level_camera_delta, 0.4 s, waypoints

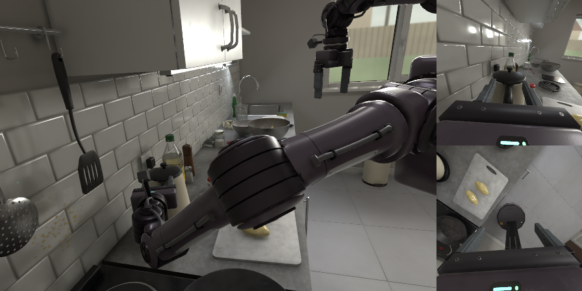R 337 126 785, 0 100 0, 86 0 51, 110. L -197 337 671, -11 1 99, 99 0 11, 57. Camera 1483, -2 33 94, 100 7 0

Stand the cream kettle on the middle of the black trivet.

R500500500500500500500 L503500500500501500499
